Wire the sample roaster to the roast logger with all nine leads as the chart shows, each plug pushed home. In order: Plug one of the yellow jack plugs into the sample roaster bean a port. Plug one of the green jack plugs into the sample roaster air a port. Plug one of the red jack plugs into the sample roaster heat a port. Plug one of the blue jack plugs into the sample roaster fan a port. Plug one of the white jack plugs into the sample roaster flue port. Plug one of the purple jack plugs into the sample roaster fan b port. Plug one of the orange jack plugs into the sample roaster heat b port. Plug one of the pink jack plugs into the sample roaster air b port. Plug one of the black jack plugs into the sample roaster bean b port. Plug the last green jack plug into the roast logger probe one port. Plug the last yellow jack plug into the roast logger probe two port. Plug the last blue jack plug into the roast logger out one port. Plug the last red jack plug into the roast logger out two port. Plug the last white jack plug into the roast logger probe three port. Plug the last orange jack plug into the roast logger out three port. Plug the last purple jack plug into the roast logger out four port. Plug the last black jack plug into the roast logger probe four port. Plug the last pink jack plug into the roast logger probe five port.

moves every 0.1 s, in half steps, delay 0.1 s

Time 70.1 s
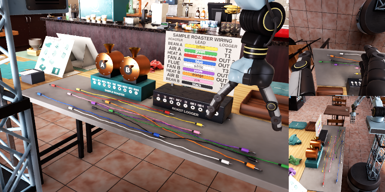C521 R577582424499600500415500552153t500408676i530590678m500590678r470590678e508420412

hold
Ri500503499r500503499
Ri500513494r500513494
Ri500520490r500520490
Ri500528483r500528483
Ri500522485r500522485
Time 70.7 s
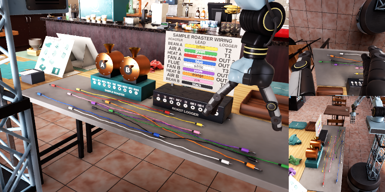C521 R577582424499600500415500552153t500408676i530606671m500590678r470606671e508420412

Ri500512491r500512491
Ri500506495r500506495
Ri500503497r500503497
hold
R489502514501500498500t500504500i500502498m500497500r500502498
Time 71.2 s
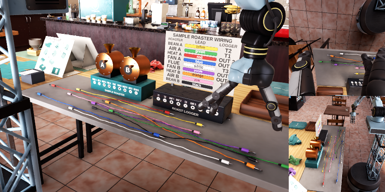C521 R577582424499600500415500552153t500407676i530622659m500590678r470622659e508420412

R474508536505500497500t500507500m500493500
R455514564509498495500t500510500m500490500
R438520586515498491500t500504501m500495501
R428522599520496488500t500513503i500500499m500479504r500500499
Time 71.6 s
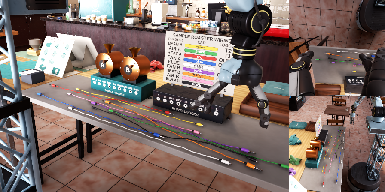C521 R572583430502600503415500552145t500414676i530622660m500583679r470622660e508418413

R426524602523496487500t500499499i500503497m500500499r500503497
R426524602525496487500t500501498m500501498
R426524602529496485500t500498499m500505498
R426524602531496483500t500512502i500502498m500480502r500502498
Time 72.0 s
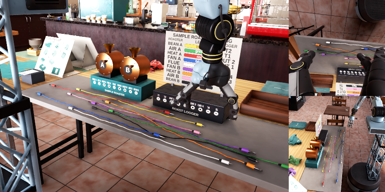C521 R557589453511598519413500550136t500418676i530620661m500577679r470620661e507415415

R424524601531496483500t500501499i500504496m500501499r500504496
R424526603532496485500i500505496r500505496
R426528605532496485500t500495498i500505496m500512498r500505496e513564464
R426528602532496485500i500505496r500505496e517576468
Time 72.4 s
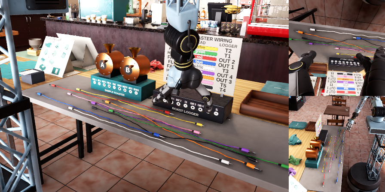C521 R542593474521590539412500548131t500421676i530621661m500575679r470621661e509420413

R427526600531494483500e520586475
R427526603529496485500e524592486
R427526603528496487500e525600494
R429526597524496488500i500502498r500502498e527596508
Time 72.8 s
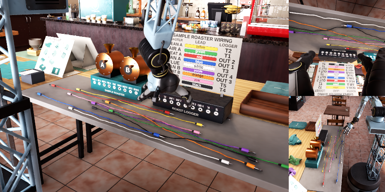C521 R530598493528579554411500546136t500420676i530623658m500579678r470623658e514435411

R434524591520496490500e525590517
R447520575513498493500e520578520
R463514554509500495500e515554517
R478508531e509532512
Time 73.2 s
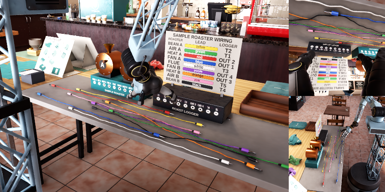C521 R516602512532569565410500544136t500419676i530623659m500579678r470623659e519453414

Re503512502
R498500503503500500500
hold
hold
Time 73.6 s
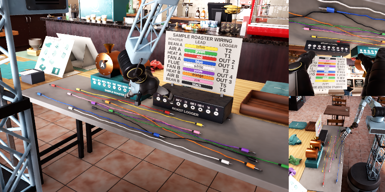C521 R514603515533567566410500544137t500419676i530623659m500579678r470623659e520457416

B502500499
B511500492
B526500482
B541499471
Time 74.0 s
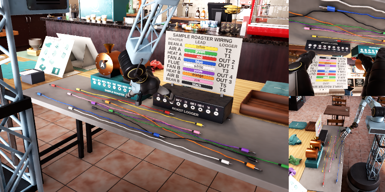C521 R516602515534567566411500545137t500419676i530623659m500579678r470623659e520457416

R503502502 B550498465
B549498464
B540499472
R498500499 B525500484
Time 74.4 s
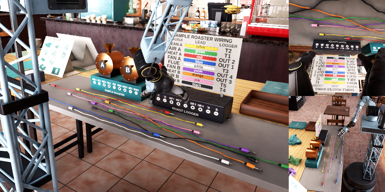C521 R532603519539567563415500553137t500419676i530623659m500579678r470623659e527457419

R497498501
hold
hold
hold
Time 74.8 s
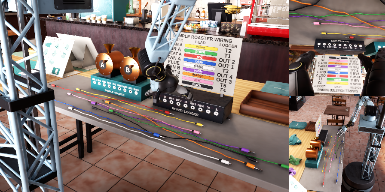C521 R537603520541567562416500555137t500419676i530623659m500579678r470623659e530457421

hold
hold
R498500499
hold
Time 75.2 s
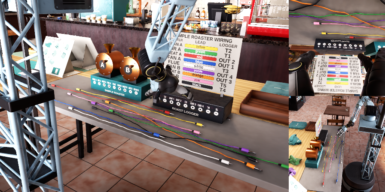C521 R537603521541567562416500555137t500419676i530623659m500579678r470623659e530457421

hold
hold
Re504498512
Re514486532
Re520482549
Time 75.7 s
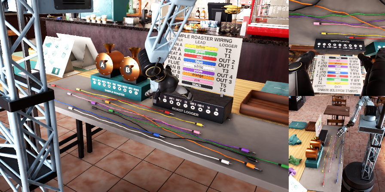C521 R537603520541567562416500555137t500419676i530623659m500579678r470623659e530457421

Re522480557
Re522476557
Re521476559
R499500502e520478563
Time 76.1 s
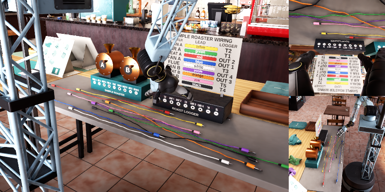C521 R537603520541567562416500555137t500419676i530623659m500579678r470623659e534453431

Re519480565
Re517486566
Re515486565
Re514488567
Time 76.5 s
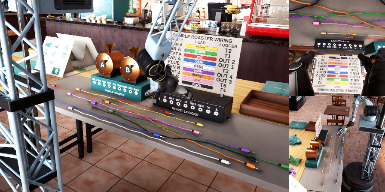C521 R537603520541567562416500555137t500419676i530623659m500579678r470623659e537449443

Re512488565
Re511488567
Re509492571
Re508492572
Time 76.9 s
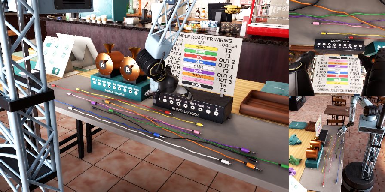C521 R537603520541567562416500555137t500419676i530623659m500579678r470623659e540447456

Re506494571
R499500502e505496570
Re503498569
Re501500568
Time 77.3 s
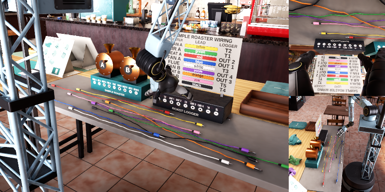C521 R537603520540567562416500555137t500419676i530623659m500579678r470623659e541445470

Re499502567
Re498504573
Re496506577
R499502502e495506574
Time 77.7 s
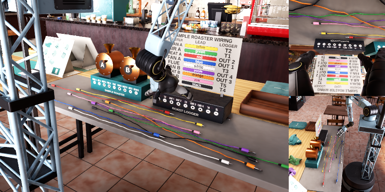C521 R537603520540567562416500555137t500419676i530623659m500579678r470623659e542445483

Re493510570
Re491510569
Re489512568
Re488510570
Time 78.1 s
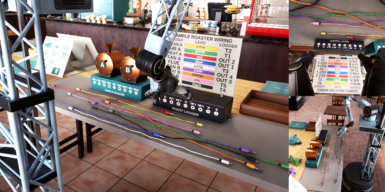C521 R537603520540567562416500555137t500419676i530623659m500579678r470623659e540446498

Re487514569
Re484518570
Re482520569
Re481522568
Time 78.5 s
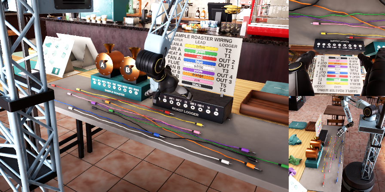C521 R537603520540567562416500555137t500419676i530623659m500579678r470623659e538449511

Re480522565
Re478524564
R499500502e475526565
Re474528564
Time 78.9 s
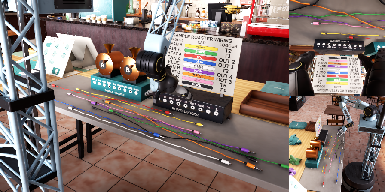C521 R537603520540567562416500555137t500419676i530623659m500579678r470623659e534453524

Re472530562
Re470532561
Re471534557
Re469534556
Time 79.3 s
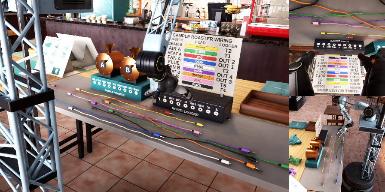C521 R537603520540567562416500555137t500419676i530623659m500579678r470623659e528458537

Re462540564
R497502501500500500500e459546564
Rt500501500i500502498r500502498e465540551
R483500509t500505500m500496500e469528544
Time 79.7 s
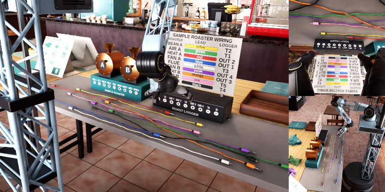C521 R537603521540568562416500555137t500419676i530623659m500579678r470623659e522465549

R459502526t500508500m500493500e461524549
R426504546t500511500m500490500e453520556
R401504560t500509500m500489500e446512563
R389502569t500507500m500489500
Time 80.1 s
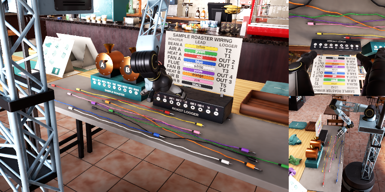C521 R529603525540568562416500555123t500426676i530622660m500572678r470622660e514470559

R386506569t500506500m500489500
R388504570t500506500m500489500
R388502571t500507500m500489500
R386502569t500508500m500495500e446500547
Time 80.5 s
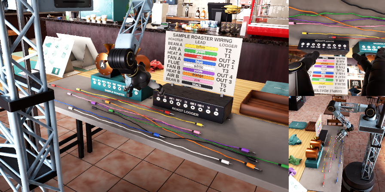C521 R510604537541567561417501555105t500433676i530622660m500560678r470622660e503471570

R386502569t500509500m500495500
R386504569t500509500m500496500
R387502572t500509500e438504542
R386504569t500501500i500502498m500492499r500502498
